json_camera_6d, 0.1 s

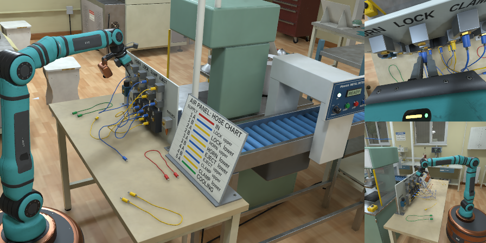R -261 -241 2056, 33 73 60, 49 41 -77, 12. Camera 984, 5 -90 -44
{"arm": {"position": [-0.261, -0.241, 2.056], "rotation": [0.803, -0.551, 0.225, 0.494, 0.407, -0.768], "gripper": 0.012}}

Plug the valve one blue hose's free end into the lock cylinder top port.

{"arm": {"position": [-0.254, -0.243, 2.061], "rotation": [0.800, -0.557, 0.221, 0.495, 0.405, -0.769], "gripper": 0.000}}
